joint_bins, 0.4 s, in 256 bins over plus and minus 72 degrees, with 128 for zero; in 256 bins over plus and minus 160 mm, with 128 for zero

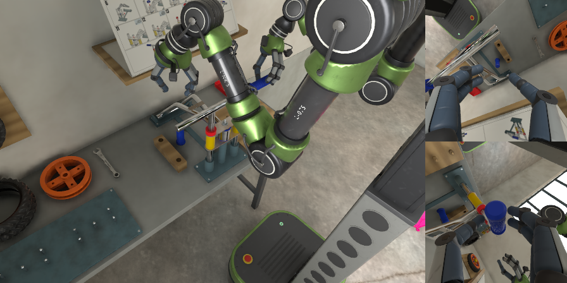R joints -6 -4 120 26 -98 -139, 385 -48 318, -39 65 -65, -83 6 56, 39, tips 0 -29 145, 12 28 147, -12 27 146. L joints 2 4 136 -23 -104 -147, 462 262 406, 8 -8 -99, 71 70 0, 44, tips 0 31 146, 12 -30 146, -12 -30 147. Torso joints 830. Base. Camera -62 656 960, 44 -46 -77, -69 -72 4

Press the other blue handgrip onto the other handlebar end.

131 130 128 129 125 127 84 128 127 128 128 128 128 128 128 128 133 127 124 135 130 134 89 128 128 128 128 128 128 128 128 128 128 128 128 128
